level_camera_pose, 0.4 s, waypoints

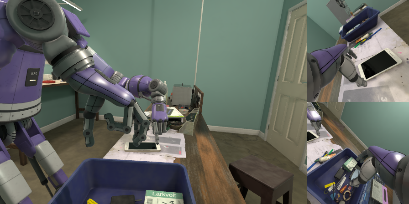R -70 137 298, 0 100 0, 98 0 19, 72, tips 15 3 125, 24 91 126, 7 90 125, -10 40 66. L 23 276 646, 0 100 -2, -11 2 99, 59, tips 15 4 124, 15 -97 126, 6 -43 74, -10 -40 66. Base. Camera 329, 1 20 98, 100 -5 0
R482534325500600500598500519072t500500500i500500500m500500500r500500500 L506569412500600498489502599059t500500500i500500500m500500500r500500500 B500500500

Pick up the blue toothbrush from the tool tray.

L505562409500600498480502598050t500492499i500508497m500500499
